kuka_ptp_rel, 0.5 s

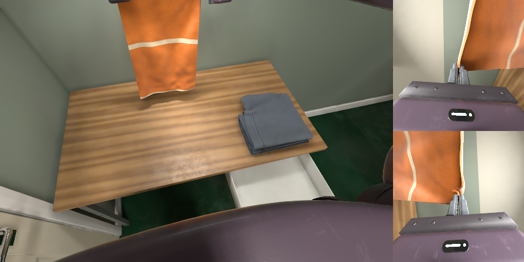R joints 116 46 -119 83 -16 -2 30, 776 -191 1333, 86 37 -36, 39 0 92, 3. L joints 122 9 -120 71 -45 -23 62, 778 30 1362, 92 0 -38, -38 1 -92, 3. Torso joints 877. Base. Head -14 57. Camera 127 -19 1574, 52 -13 -84, -25 -97 0

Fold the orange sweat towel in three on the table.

R: PTP_REL {A1 -9.96, A2 -9.67, A3 1.94, A4 -19.28, A5 8.14, A6 6.64, A7 -3.08}
R: GRIP(2.5)
L: PTP_REL {A1 -8.97, A2 -6.97, A3 -2.54, A4 -19.75, A5 9.67, A6 3.71, A7 -8.45}
L: GRIP(1.9)
